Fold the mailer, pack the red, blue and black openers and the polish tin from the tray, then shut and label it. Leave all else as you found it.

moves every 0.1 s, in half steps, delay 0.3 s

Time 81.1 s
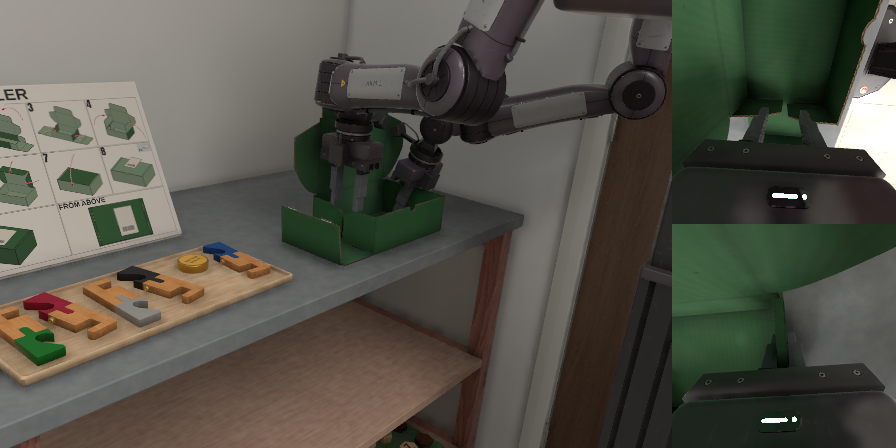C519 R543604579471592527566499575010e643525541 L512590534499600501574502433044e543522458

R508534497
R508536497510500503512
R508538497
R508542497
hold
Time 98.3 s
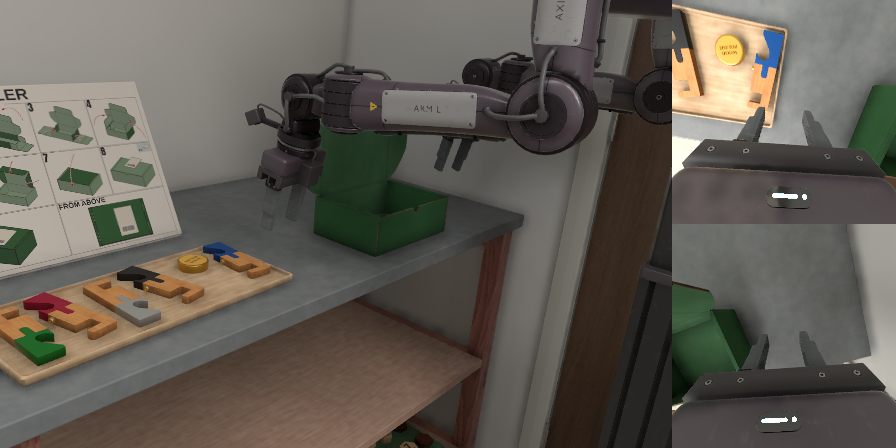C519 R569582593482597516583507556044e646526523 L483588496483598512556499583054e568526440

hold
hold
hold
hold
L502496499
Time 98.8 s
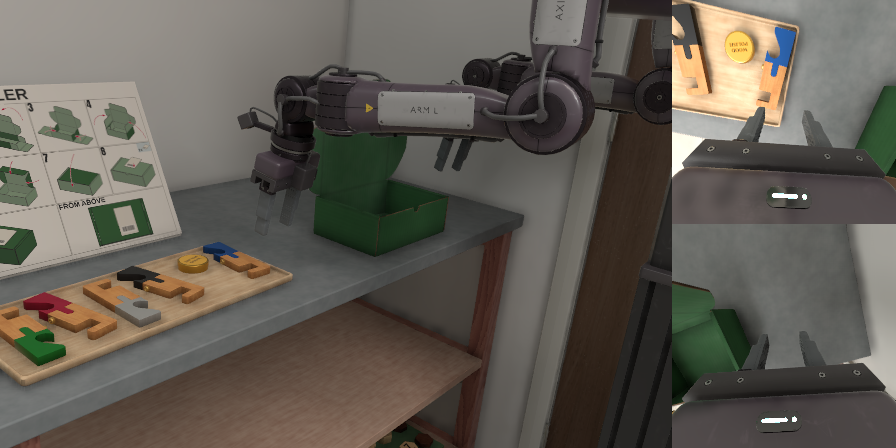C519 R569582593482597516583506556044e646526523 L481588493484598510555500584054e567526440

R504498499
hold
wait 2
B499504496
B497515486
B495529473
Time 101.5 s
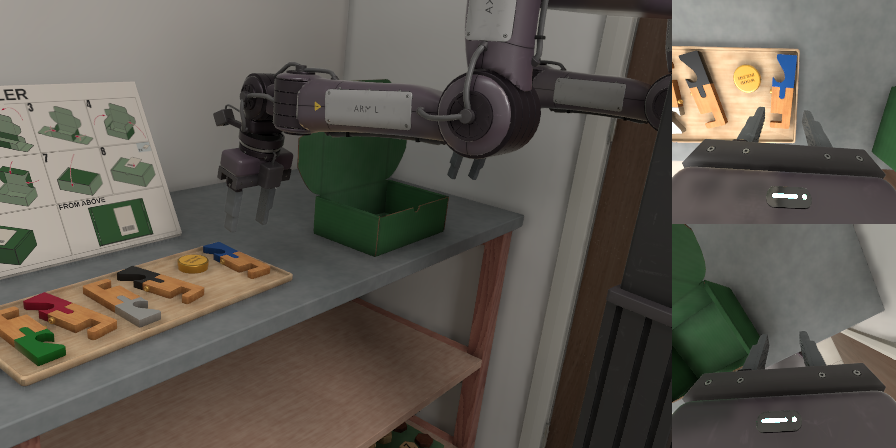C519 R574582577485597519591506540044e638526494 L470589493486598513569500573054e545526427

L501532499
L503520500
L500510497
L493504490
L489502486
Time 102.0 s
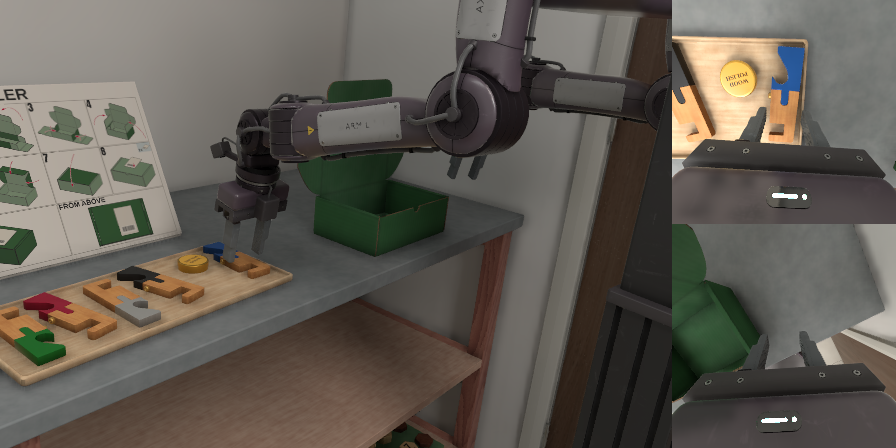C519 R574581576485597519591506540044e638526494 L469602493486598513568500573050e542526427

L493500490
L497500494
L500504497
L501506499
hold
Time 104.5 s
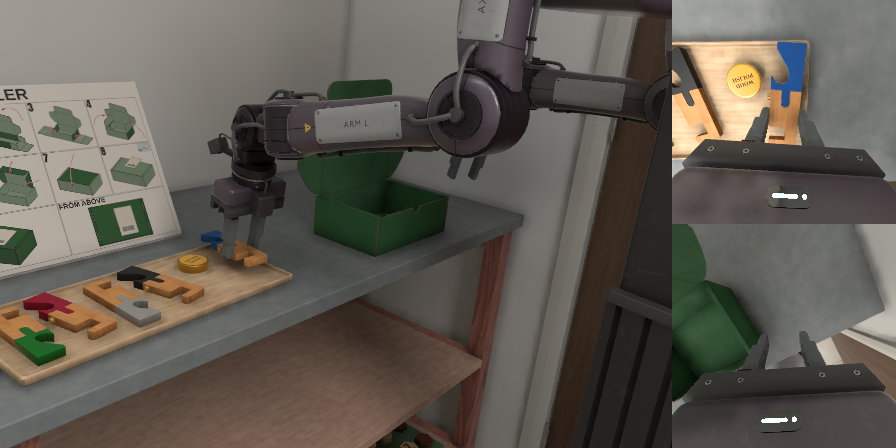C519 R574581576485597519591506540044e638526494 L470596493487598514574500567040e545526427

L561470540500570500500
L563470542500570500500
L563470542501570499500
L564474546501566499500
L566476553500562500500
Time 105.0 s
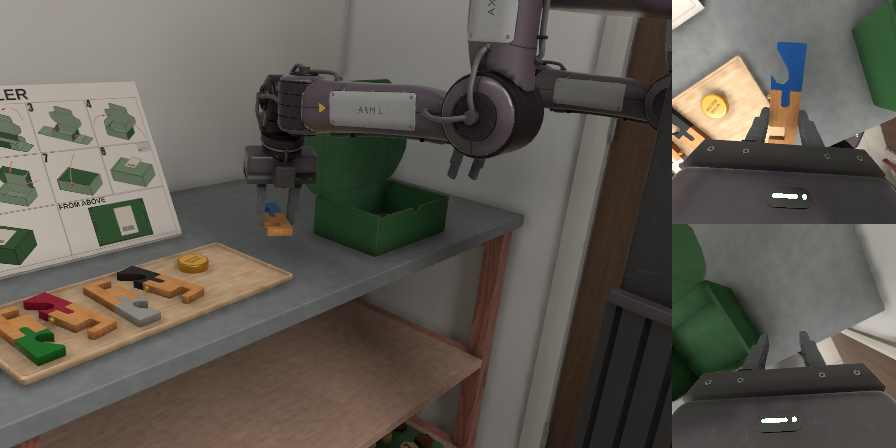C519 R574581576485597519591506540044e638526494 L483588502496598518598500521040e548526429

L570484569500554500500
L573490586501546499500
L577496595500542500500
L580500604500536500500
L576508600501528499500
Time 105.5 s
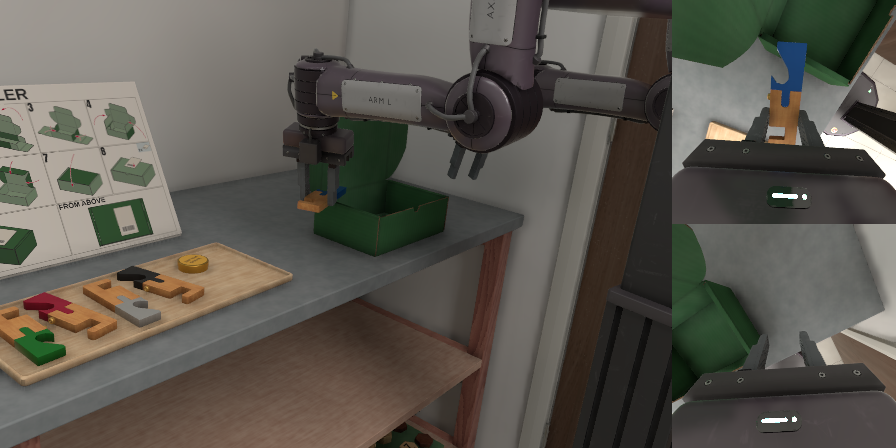C519 R574581576485597519591506540044e638526494 L501582517507598517592500461040e549526439

L569512590501520499500
L550514566503510500500
L532510542
L514506517
L504500501500500500500
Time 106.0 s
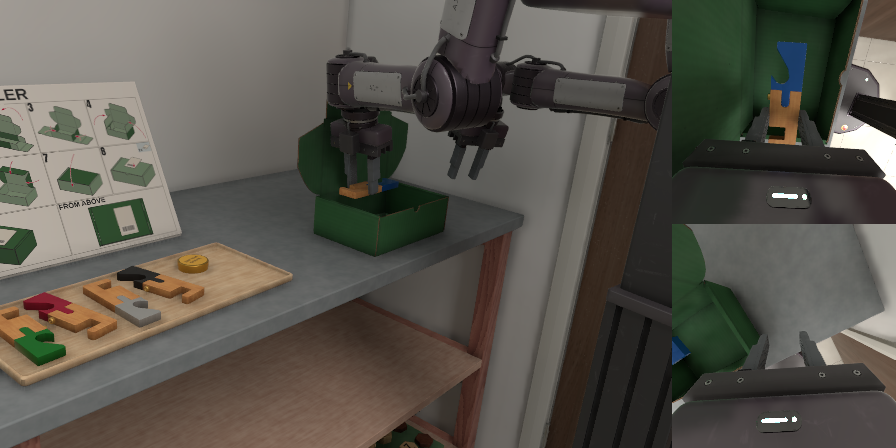C519 R574582577485597519591506540044e638526494 L523584546513598513575500433040e538522455

L500498497500500500500
hold
L499502499
L500522497
L500546494
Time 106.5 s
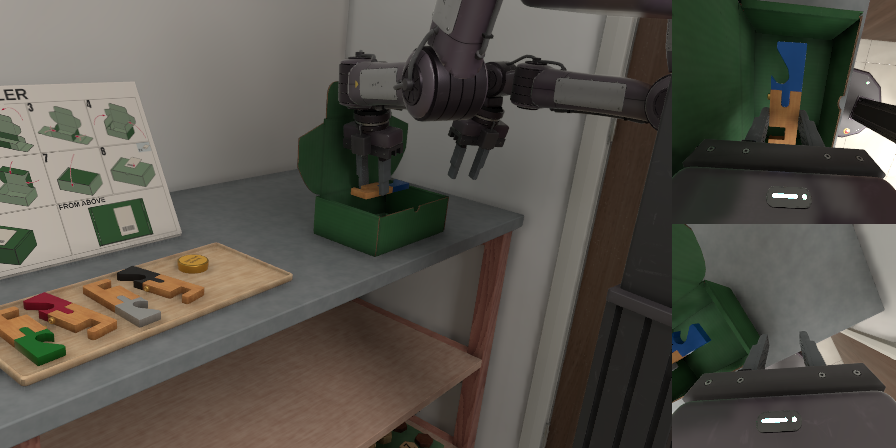C519 R574581576485597519591506540044e638526494 L526585550512598514574500433040e537522457

L500562494
L499568496
L499560496
L500544497
L500526497
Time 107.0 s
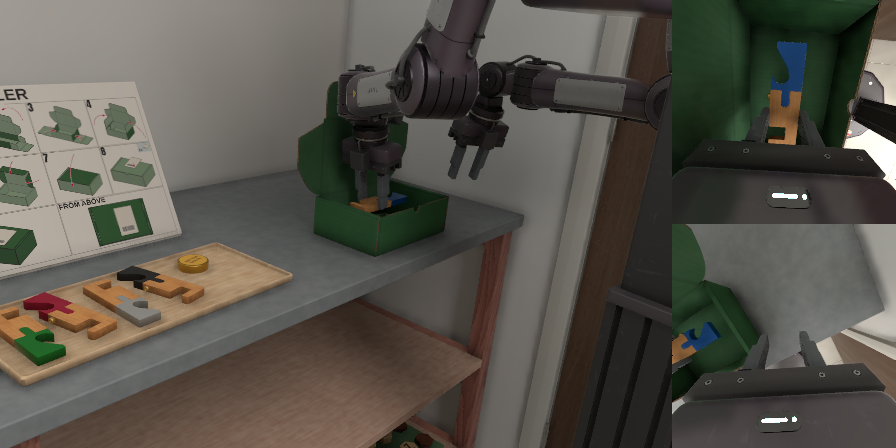C519 R574582577485597519591506540044e638526494 L526594549512598514574500433040e534521457

L500514497500500500510
hold
hold
hold
hold
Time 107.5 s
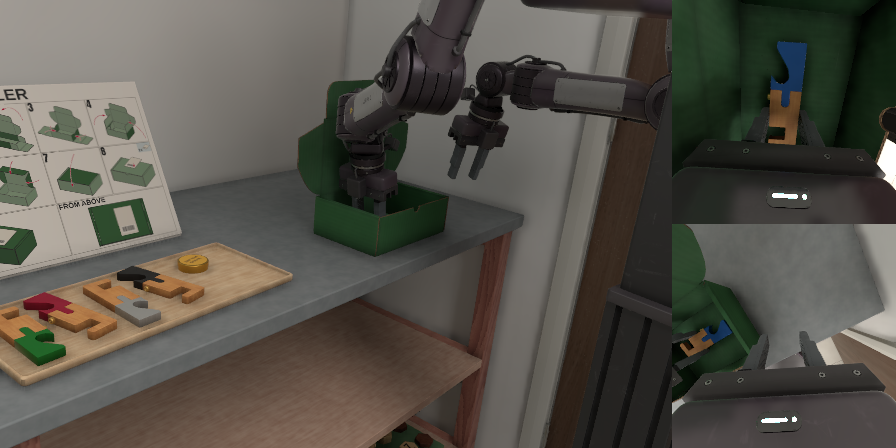C519 R574582577485597519591507540044e638526494 L525606549512598514574500433040e531520460

hold
R500498497
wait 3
L501496499
L501476499
L500452497501498499500
L499428493501496499500
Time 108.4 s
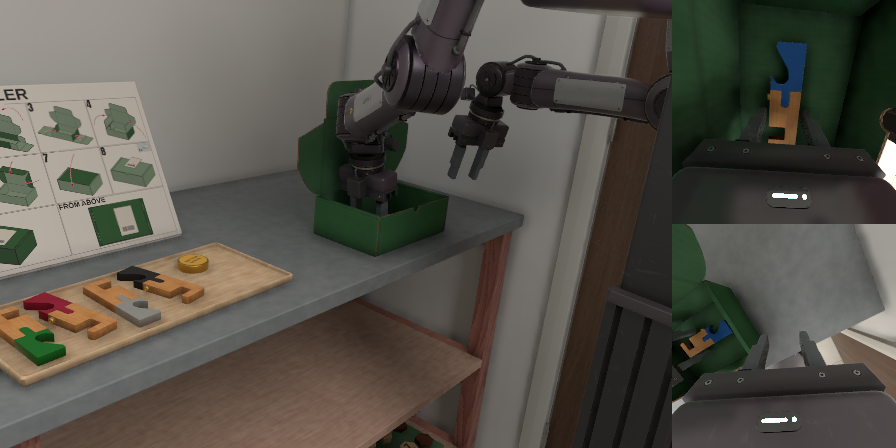C519 R574581576485597519591507540044e638526494 L525606549512598514574500433050e531520460

L497414489500492500504
L486422478501478501500
L477442463503462500500
L468468449501446499500
L461484442503436500500
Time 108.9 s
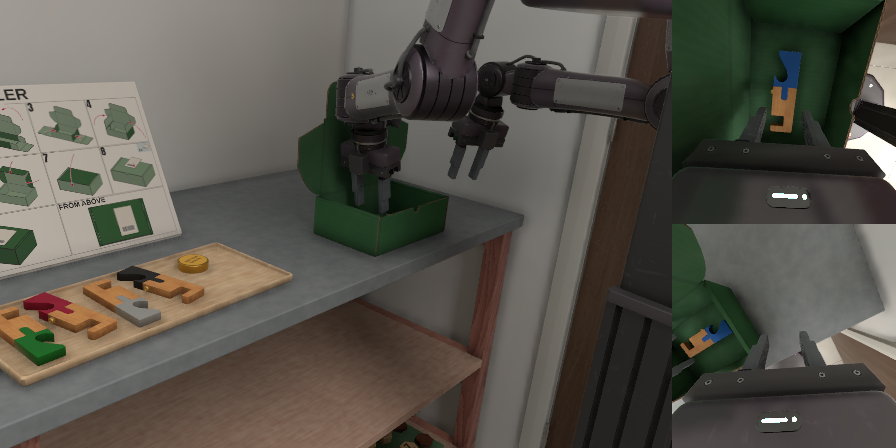C519 R574581576485597519591506540044e638526494 L525591548512598515577500436050e535522455

L458492440504430499500
L460494438504430499500
L460494438503430500500
L460494438504432501500
L456496437503436500500
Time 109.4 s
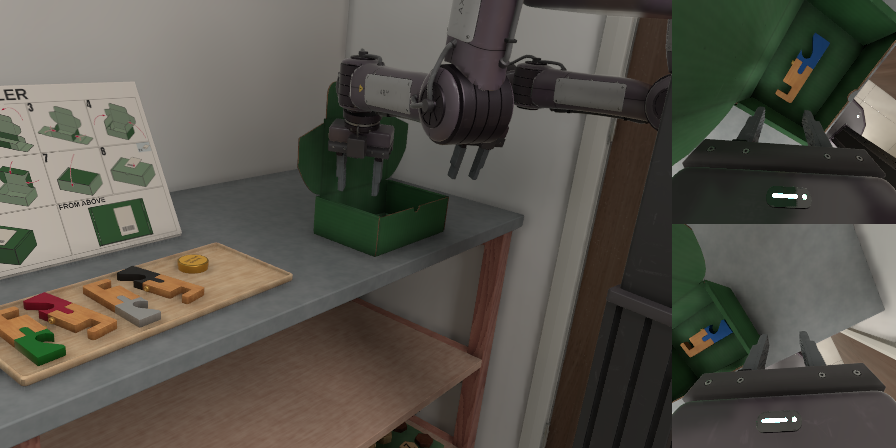C519 R574581576485597519591507540044e638526494 L516582536503598522598501482054e542526439

L447498434503442500500
L433502426501450499500
L421508417500460497500
L410512412499466499500
L404514409496468499500
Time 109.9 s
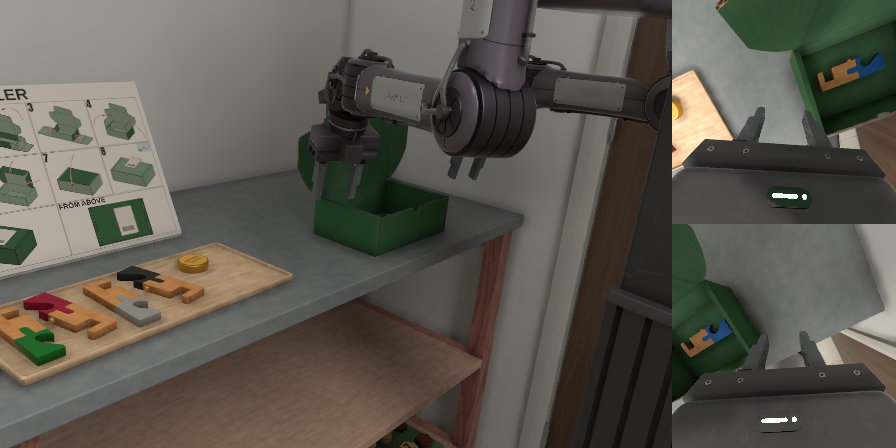C519 R574581576485597519591507540044e638526494 L503581518489597523590500544054e543526422

L401514406496468499500
L401514406497470497500
L400514408497470497500
L402512409499470499500
L407512412497472500500
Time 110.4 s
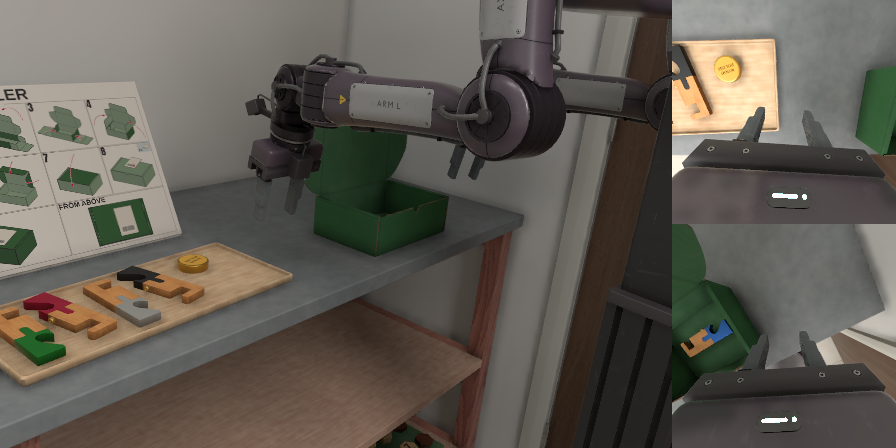C519 R574581576485597519591506540044e638526494 L476585492484597516568499574054e551526423

L416510420496474499500
L436506440497480500500
L461504462500488500500
L484500482
hold
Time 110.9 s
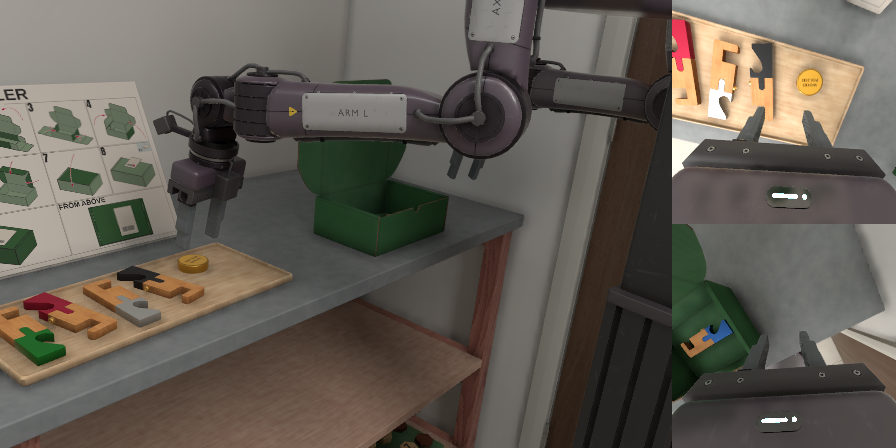C519 R574581576485597519591506540044e638526494 L452588470483598510548500588054e544526429

L503498500499500501500
hold
L501498499
L501502499
L500526500
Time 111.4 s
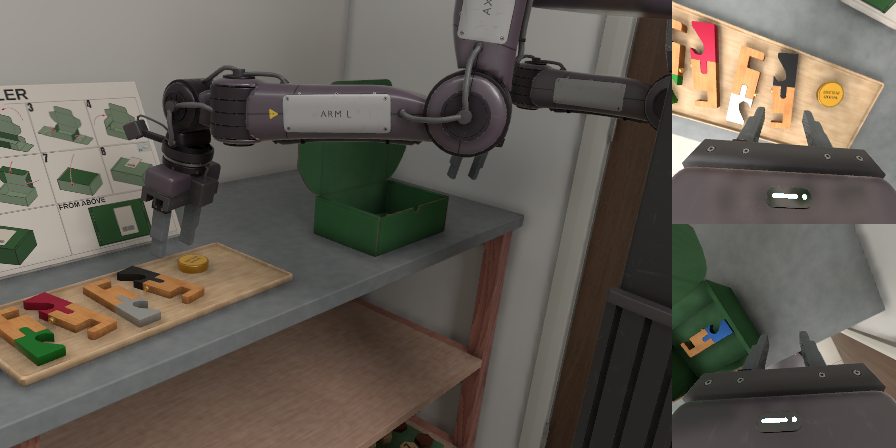C519 R574581576485597519591506540044e638526494 L447589465483598509543500590054e541526430

L500552500
L500560500
L499556499
L500540500
L503524500
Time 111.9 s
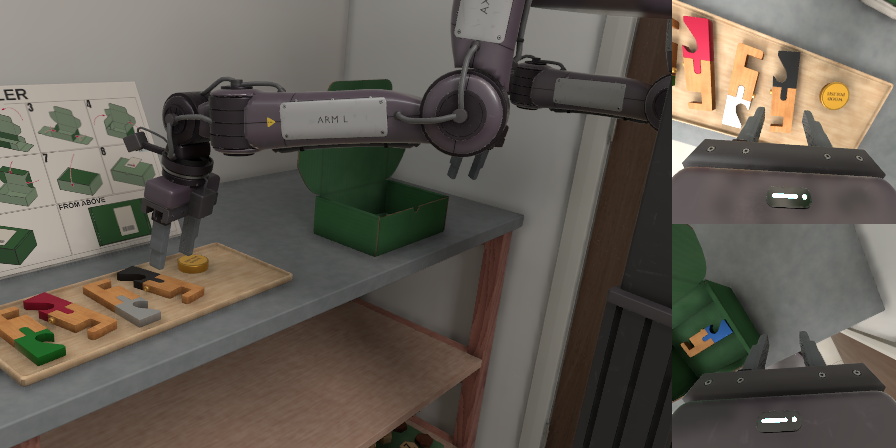C519 R574581576485597519591506540044e638526494 L447595465483598508543500590054e539526429

L503510500
hold
hold
L501498499500500500460
L501498499500500500460
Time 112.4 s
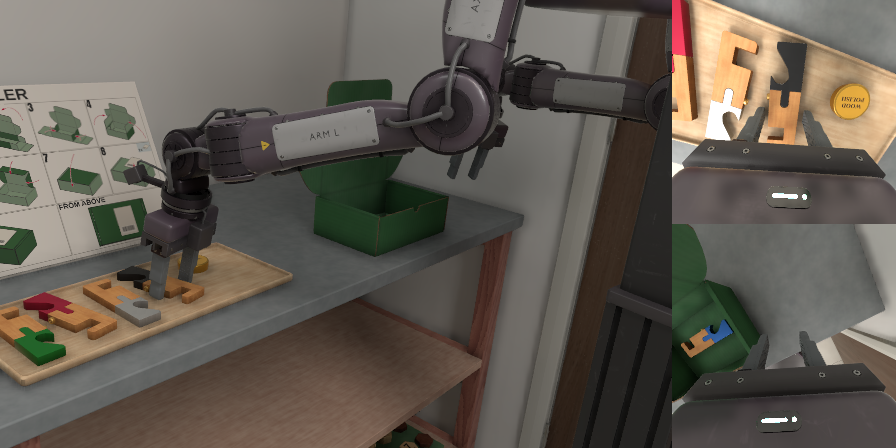C519 R574581576485597519591506540044e638526494 L446605465483598508543500590054e537526428

L501498499500500500460
hold
L503498500
L503498500500500500460
L503498500500500500490
L503498500500500500490
L501498499500500500490
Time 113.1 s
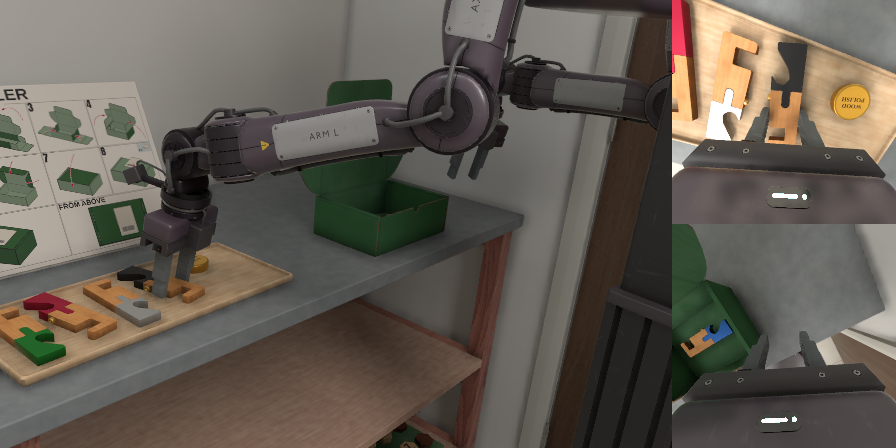C519 R574581576485597519591506540044e638526494 L446605465483598508543500590040e536526428

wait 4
L503476500
L507456504500504500500
L521446518500516500500
L539448532500528500500
L560458550500546500500
L576468566500560500500
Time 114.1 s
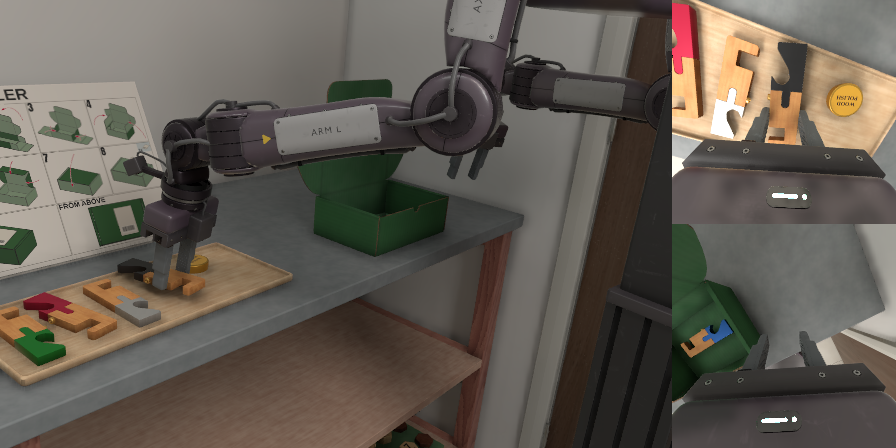C519 R574581576485597519591506540044e638526494 L447601466483598509544500590040e538526428

L584474571500568500500
L586476573500570500500
L584478574500572500500
L584476574501572499500
L586476576501572499500
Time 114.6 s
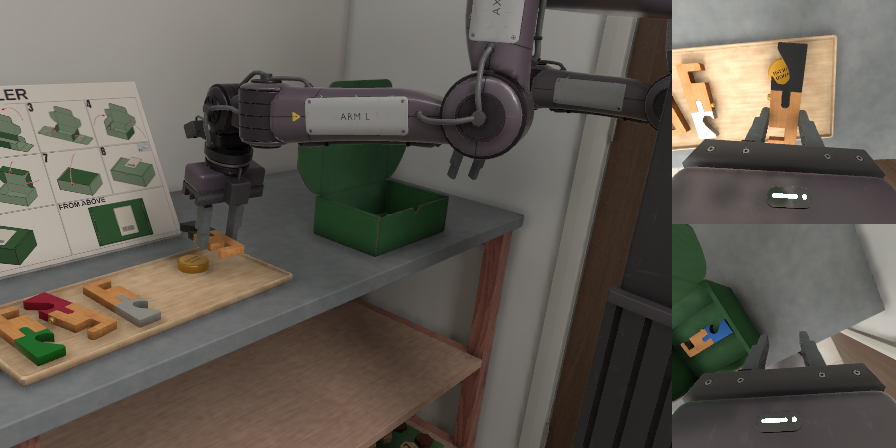C519 R574581576485597519591506540044e638526494 L463590480488598515580500560040e547526428

L586476576501572501500
L586478576500568500500
L583480578501562499500
L581484588501556499500
L584492597500548500500
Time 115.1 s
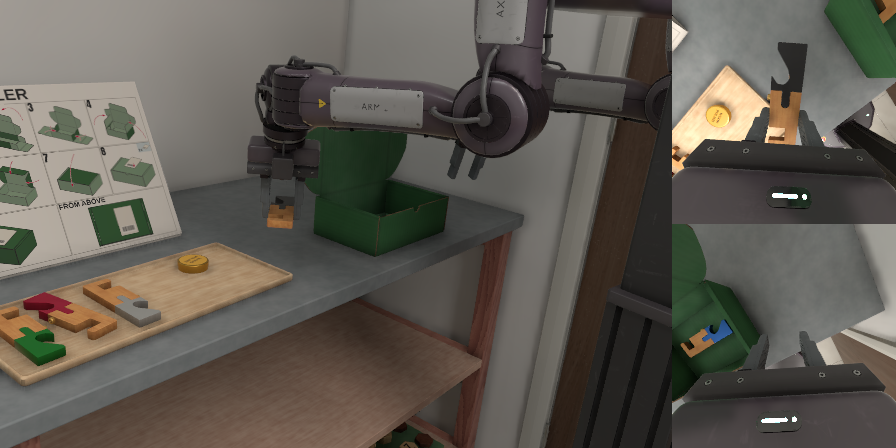C519 R574581576485597519591506540044e638526494 L486584501500598519600501496040e551526432

L583498604500542500500
L580502607501536499500
L576506602501528499500
L570512591501522499500
L553512569
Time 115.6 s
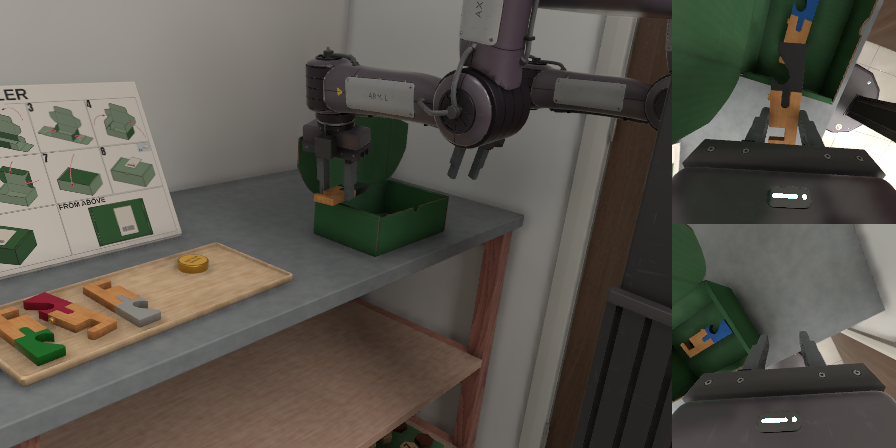C519 R574581576485597519591506540044e638526494 L509582527509598516585500447040e546526443

L533510544503502500500
L514506520
L503500503
hold
hold
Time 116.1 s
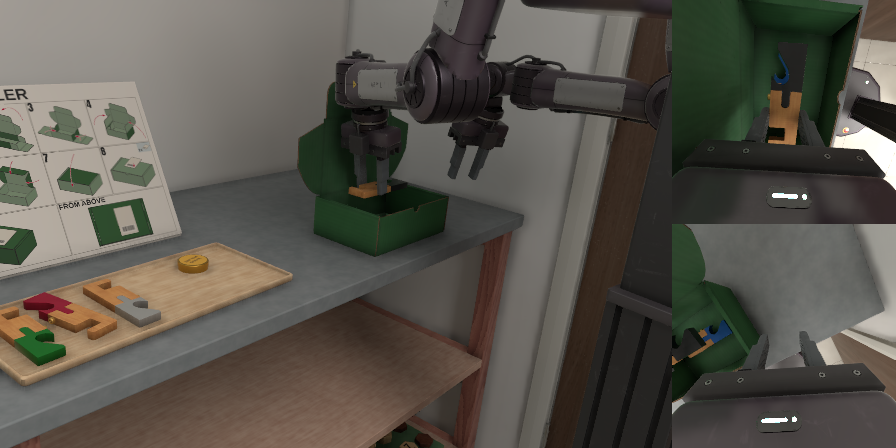C519 R574582577485597519591506540044e638526494 L525585549512598514575500433040e538522456

L501520499
L500542500500502500500
L499556499
L499558499
L500550497
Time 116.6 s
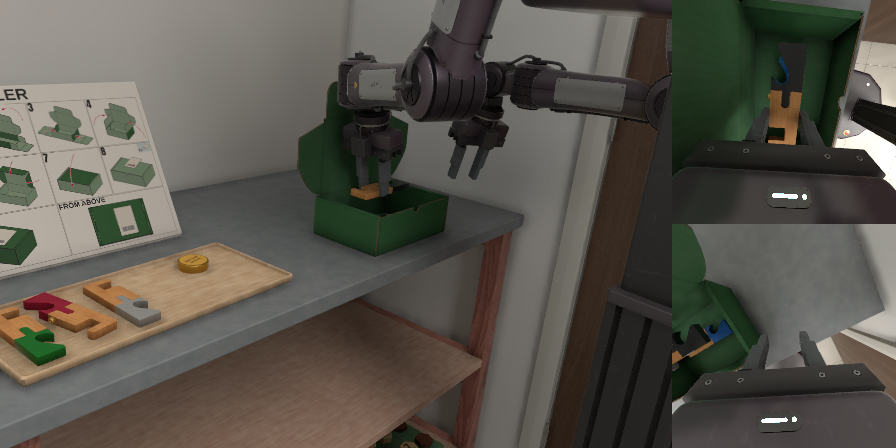C519 R574581576485597519591506540044e638526494 L526587549512598515575500434040e536522456

L500534497
L500520497
L500512497500500500510
hold
hold
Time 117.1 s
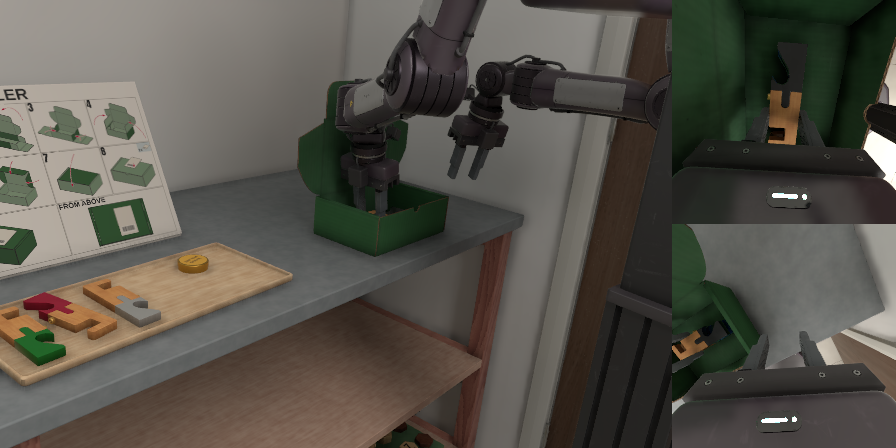C519 R574581576485597519591506540044e638526494 L526602550512598514574500433040e531520458

hold
hold
hold
hold
hold
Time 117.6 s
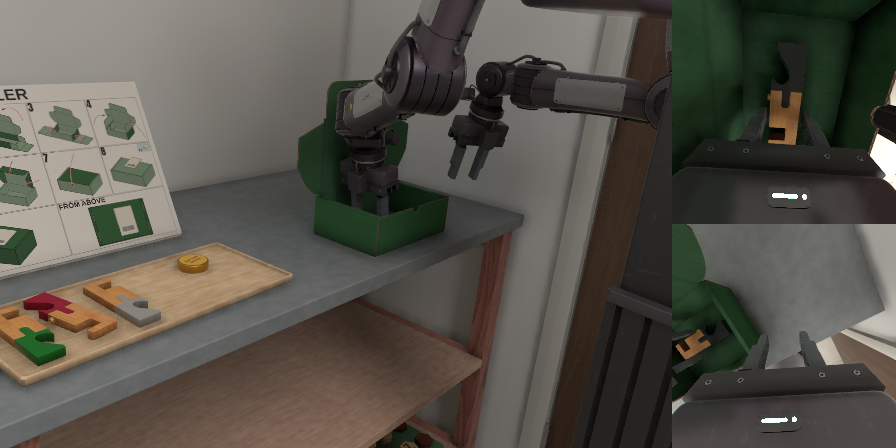C519 R574582576485597519591506540044e638526494 L526603550512598514574500433050e531520459

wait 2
L500496497
L501476499
L500452497500498500500
L497430492501494499500
L493422485501486499504
L481436470500470500500
L471456455503454500500
L463476444503440500500
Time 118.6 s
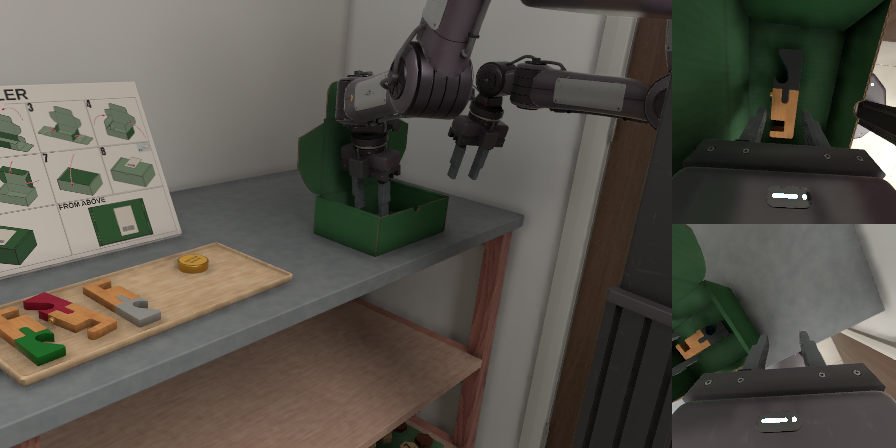C519 R574582577485597519591506540044e638526494 L525591549512598515577500436050e536522455

L460488438504432499500
L458494437504430499500
L458494437504430499500
L458492440503432500500
L456494437503434500500
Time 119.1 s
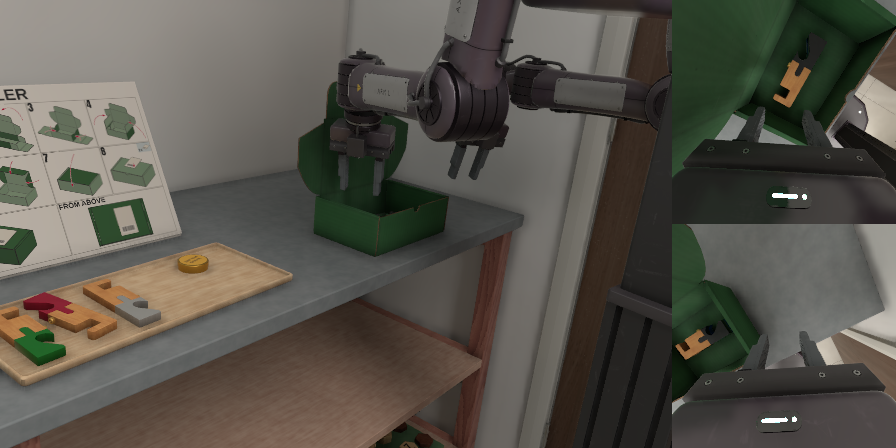C519 R574581576485597519591507540044e638526494 L517582537504598521597501475054e541526441

L450496431503440500500
L440500424503450500500
L426504416500462500500
L414506408499472499500
L410508403499478499500
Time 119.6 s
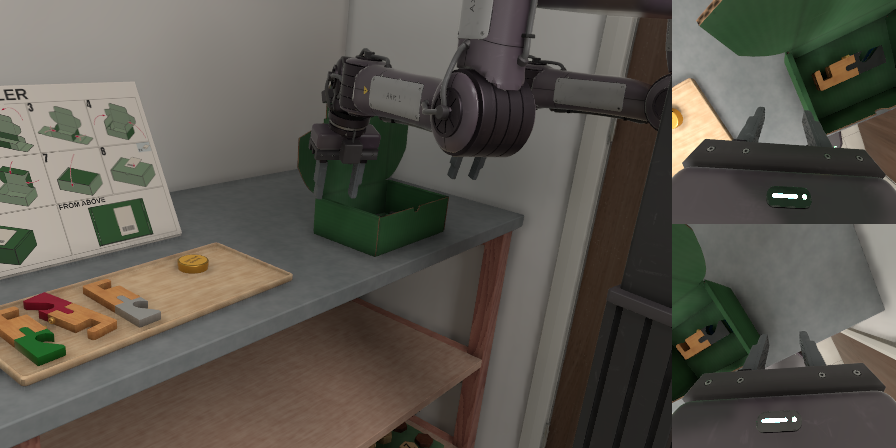C519 R574582576485597519591507540044e638526494 L505581520491597523593500538054e543526423

L409510402499480499500
L406510399497480500500
L406508399497480500500
L406508399497480500500
L407510401499480499500
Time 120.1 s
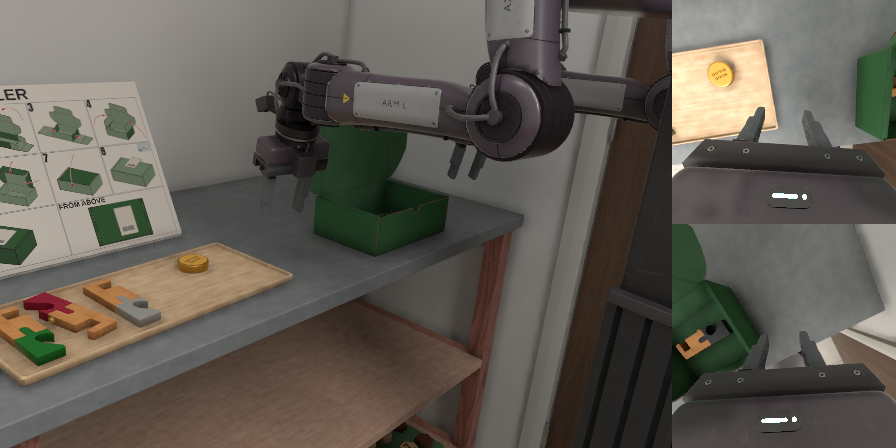C519 R574581576485597519591506540044e638526494 L481583495486597520579499562054e553525421

L406510399497480497500
L406508399496478499500
L404506401497478500500
L407508401497480500500
L411508405497480500500
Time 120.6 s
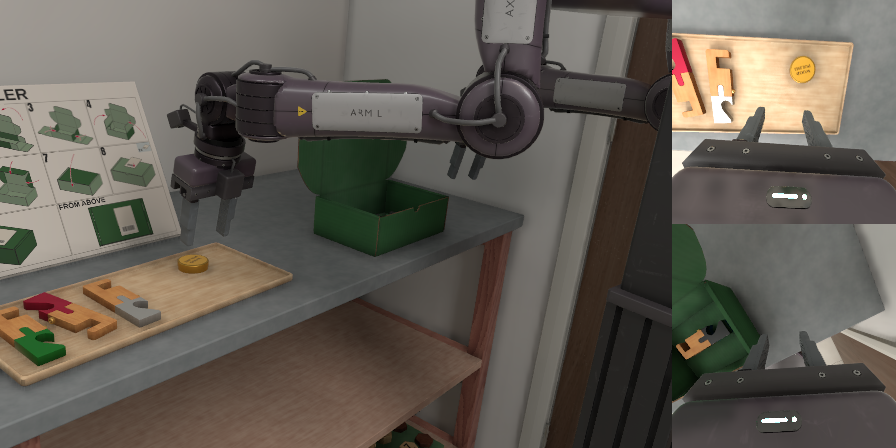C519 R574581576485597519591506540044e638526494 L455586467485598515566499575054e548526432

L420506413499482499500
L440502436500486500500
L464500459499492501500
L487498482
L499496496
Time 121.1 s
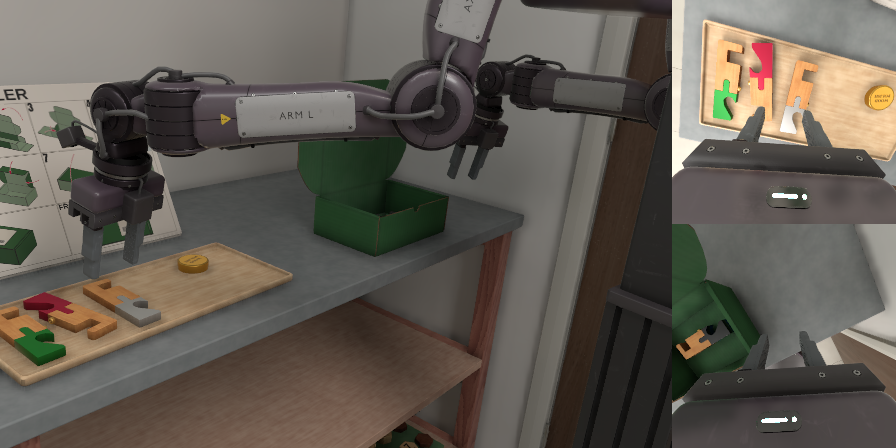C519 R574581576485597519591506540044e638526494 L430589441484598510550499587054e527525431

hold
hold
hold
hold
L503526500
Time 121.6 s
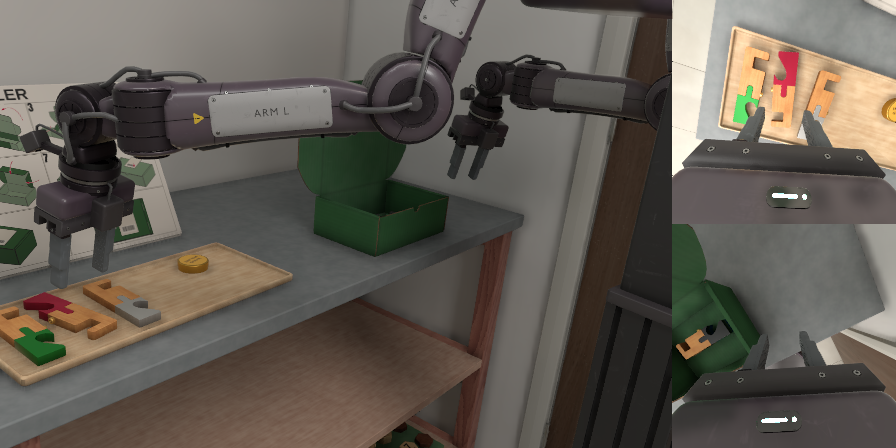C519 R574581576485597519591506540044e638526494 L425589436483598509547500588054e522523429

L500554500
L500564500
L500554500
L503538500
L501522499
L504510501
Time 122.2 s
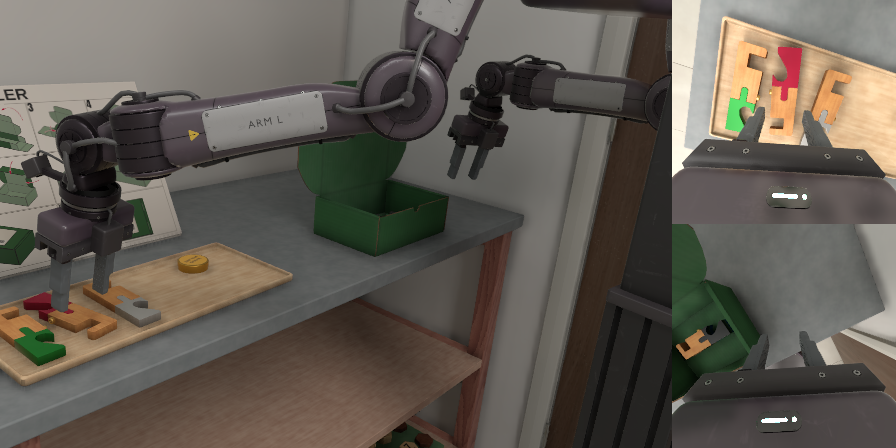C519 R574581576485597519591506540044e638526494 L424601436483598509547500588054e519522426

hold
hold
L501498499500500500460
L501498499500500500460
L503496500500500500460
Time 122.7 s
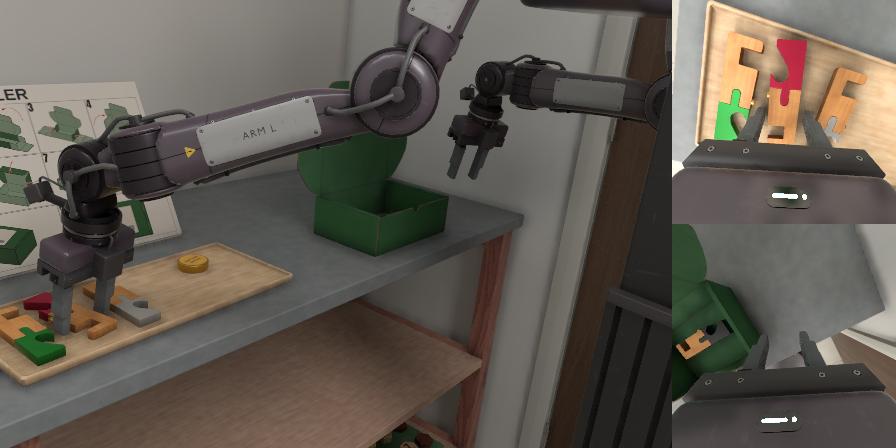C519 R574581576485597519591506540044e638526494 L424605436483598509547500588054e518522426

L503496500
L503498500500500500460
L503498500500500500490
L503498500500500500490
L503498500500500500490
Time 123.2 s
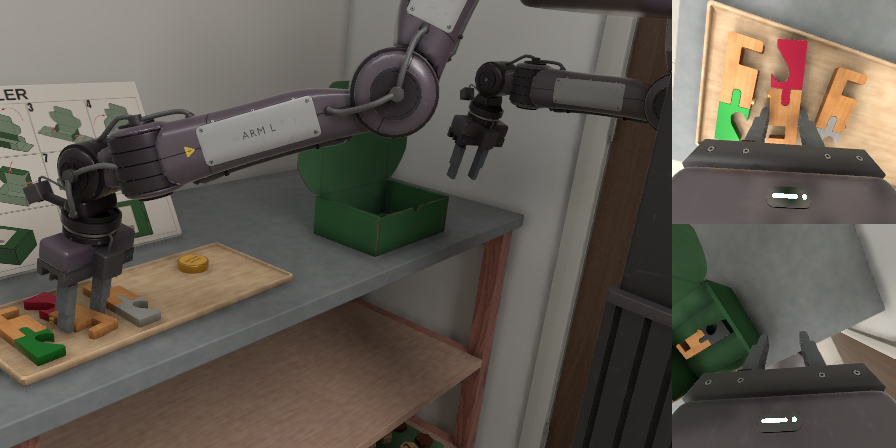C519 R574581576485597519591506540044e638526494 L424605436483598509547500588040e518522426

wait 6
L504476501
L509456506500504500500
L524446524500514500500
L547448546500524500500
L573460571500536500500
L591472590500548500500
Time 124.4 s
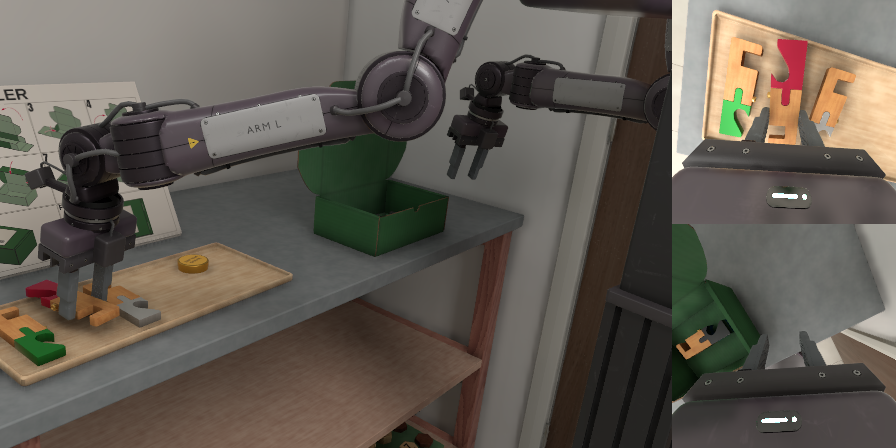C519 R574581576485597519591506540044e638526494 L425599437484598509549500587040e520523426

L597478598500556500500
L600480601500558500500
L601480602501558499500
L603480601501560499500
L600480601501560499500
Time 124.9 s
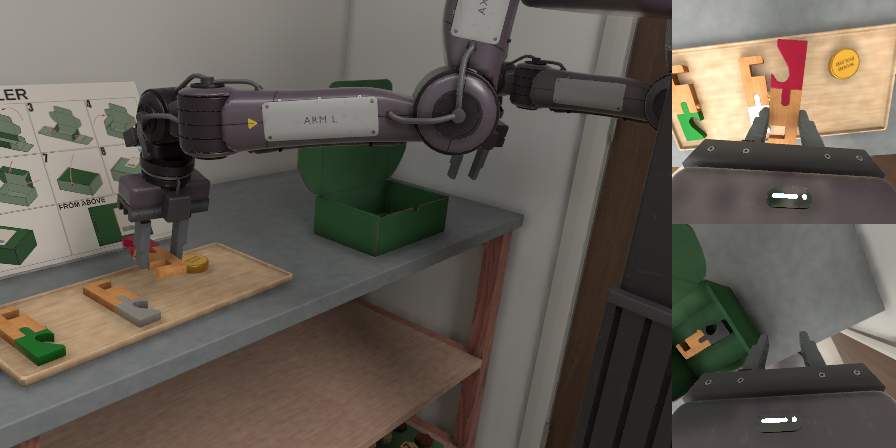C519 R574581576485597519591506540044e638526494 L447590460488598515580501560040e537526431

L601480602503560500500
L601480602500558500500
L601480602500558500500
L599482599501556499500
L597484601501554499500
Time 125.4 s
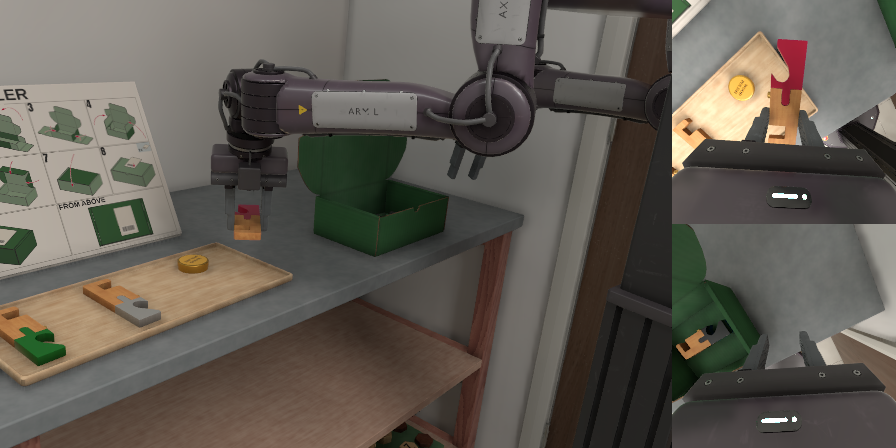C519 R574581576485597519591506540044e638526494 L475585488498598519600500507040e549526434

L593488605501548499500
L590492608501544499500
L587496611500542500500
L583500609500538500500
L577508607501530499500
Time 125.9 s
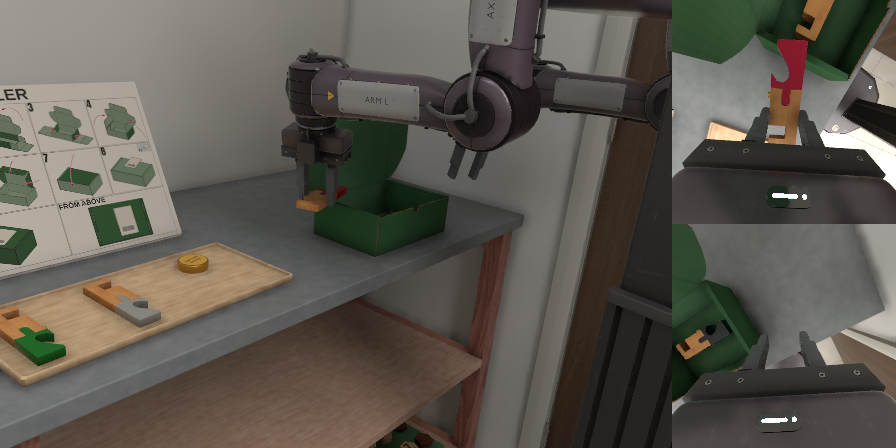C519 R574581576485597519591506540044e638526494 L501581516508598517591500458040e549526439

L570514597503522500500
L552514570503512500500
L532510542
L516504518
L506500503
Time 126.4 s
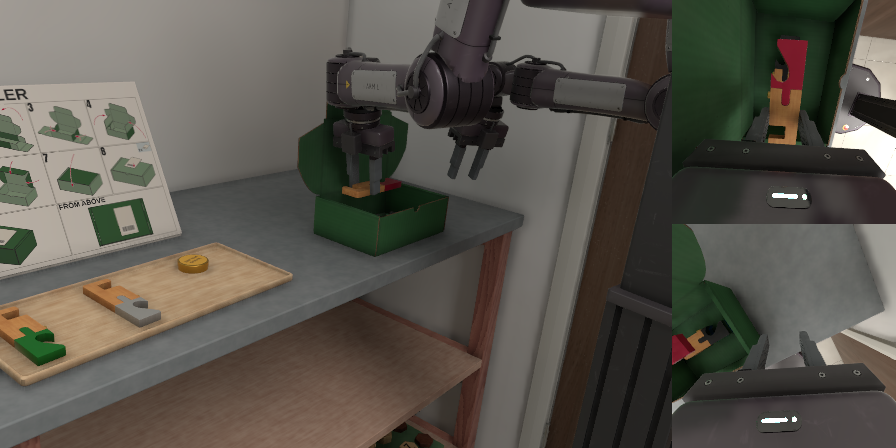C519 R574582577485597519591506540044e638526494 L522584545512598514575500433040e538523453

hold
hold
L499498499
hold
L501512499
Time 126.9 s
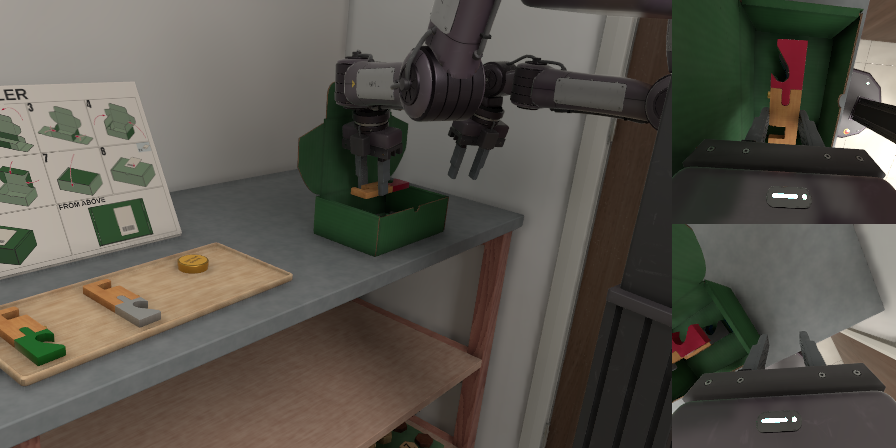C519 R574581576485597519591506540044e638526494 L525585549512598514575500433040e536522457

L501538499
L500556497
L499556499
L500544497
L499526496
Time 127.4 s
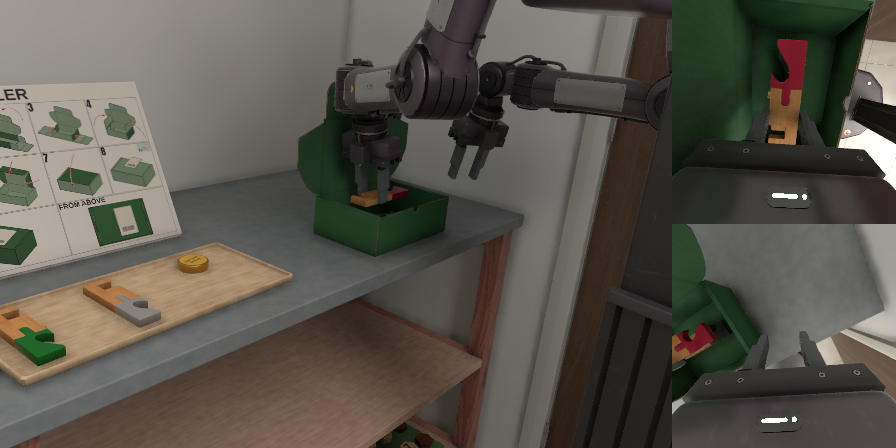C519 R574581576485597519591507540044e638526494 L525591549512598514575500433040e535522457

L500512497500500500510
hold
hold
hold
hold
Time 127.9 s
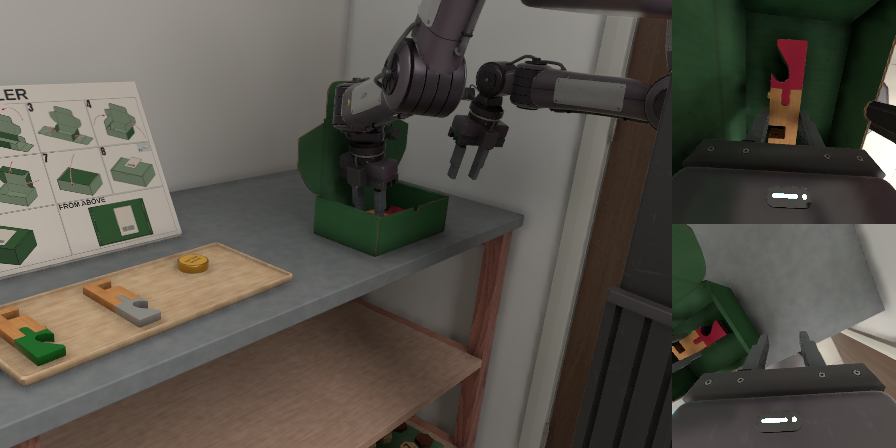C519 R574581576485597519591506540044e638526494 L525600549512598514575500433040e531521458

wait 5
L500486497
L500462497
L499442493500496500516
L493430485501486499500
L483438469503470500500
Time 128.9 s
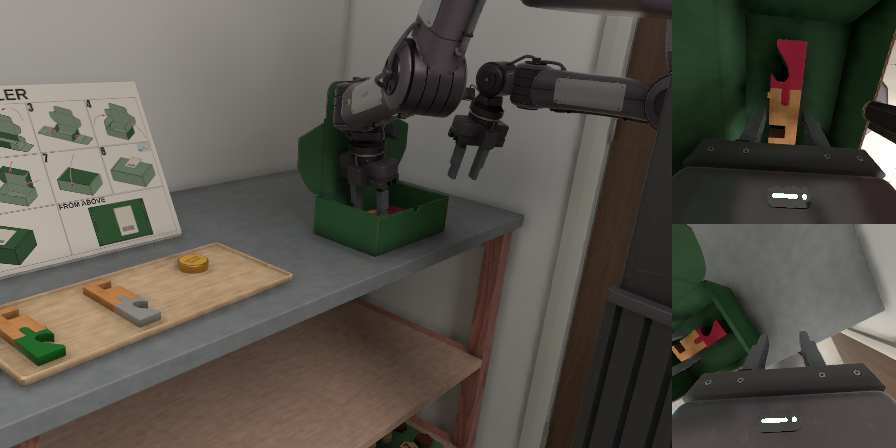C519 R574582576485597519591506540044e638526494 L525599549513598514575500433050e531521458

L470460454503450500500
L461480442503438500500
L457488438504430499500
L457492438504428499500
L458494437503428500500
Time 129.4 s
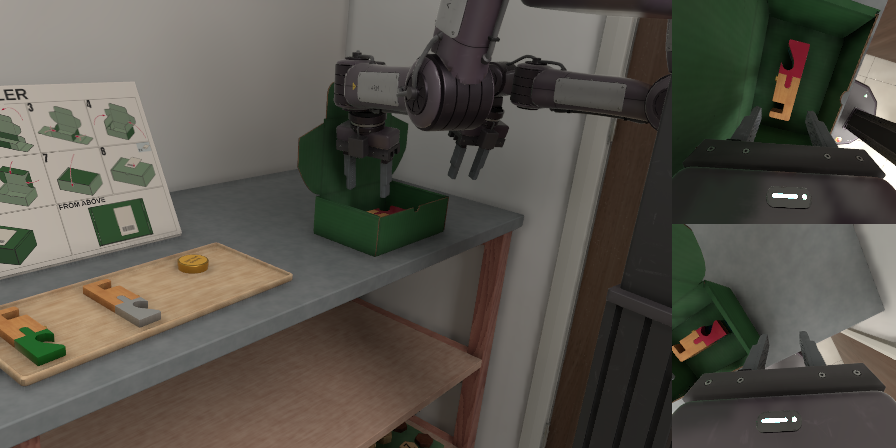C519 R574582577485597519591507540044e638526494 L521584543509598518588501452066e539524449

L458494437503428500500
L456494437506430500500
L444498437503436500500
L424504434500444500500
L406510433499452499500
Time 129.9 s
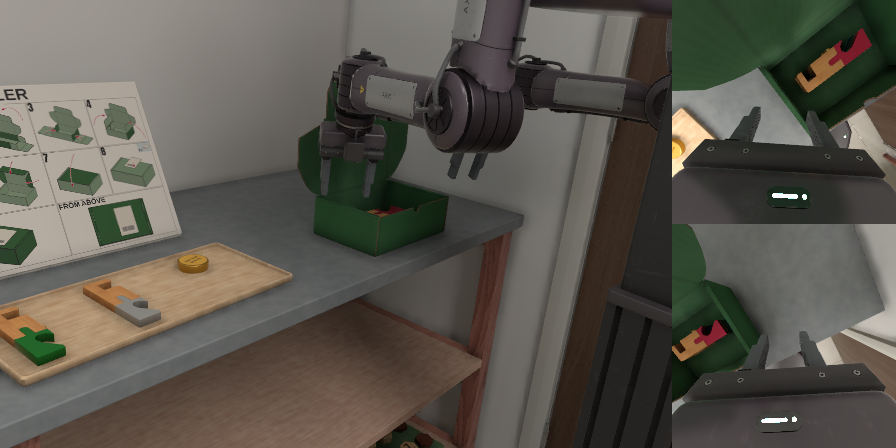C519 R574581576485597519591506540044e638526494 L509581526495597523598501518066e542526429

L389516430497458497500
L382518429497460497500
L379518429497460497500
L383518430497462497500
L388516432497464497500
